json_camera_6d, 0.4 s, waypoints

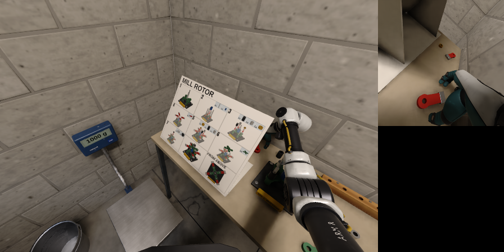R 362 84 784, 0 74 67, -67 -50 55, 75, tips 15 2 124, 24 91 125, 6 92 125, -9 40 66, -21 39 59. Base. Camera 622, 0 -74 -67
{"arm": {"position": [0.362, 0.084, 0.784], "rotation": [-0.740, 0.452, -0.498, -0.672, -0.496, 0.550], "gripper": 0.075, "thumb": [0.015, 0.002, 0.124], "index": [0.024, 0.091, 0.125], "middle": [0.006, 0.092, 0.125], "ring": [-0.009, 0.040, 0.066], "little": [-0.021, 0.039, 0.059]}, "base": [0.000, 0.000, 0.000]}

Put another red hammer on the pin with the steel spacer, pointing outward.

{"arm": {"position": [0.361, 0.099, 0.794], "rotation": [-0.734, 0.455, -0.504, -0.679, -0.492, 0.545], "gripper": 0.038, "thumb": [0.015, 0.022, 0.124], "index": [0.024, 0.069, 0.125], "middle": [0.006, 0.071, 0.125], "ring": [-0.009, 0.040, 0.067], "little": [-0.021, 0.039, 0.059]}, "base": [0.000, 0.000, 0.000]}
